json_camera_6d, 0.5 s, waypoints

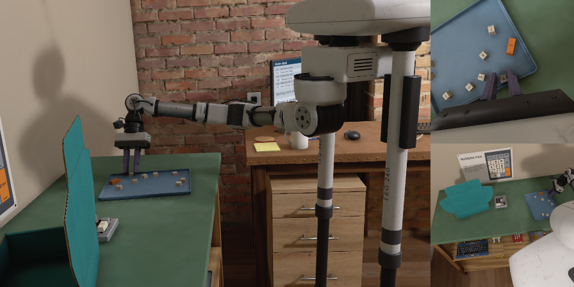R -280 85 1398, -3 98 -22, -98 1 20, 22. Base. Camera 475, -5 -96 -27
{"arm": {"position": [-0.280, 0.085, 1.398], "rotation": [-0.200, -0.219, -0.955, -0.979, 0.015, 0.201], "gripper": 0.022}, "base": [0.000, 0.000, 0.000]}

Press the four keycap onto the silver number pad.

{"arm": {"position": [-0.280, 0.088, 1.399], "rotation": [-0.196, -0.217, -0.956, -0.980, 0.006, 0.199], "gripper": 0.000}, "base": [0.000, 0.000, 0.000]}
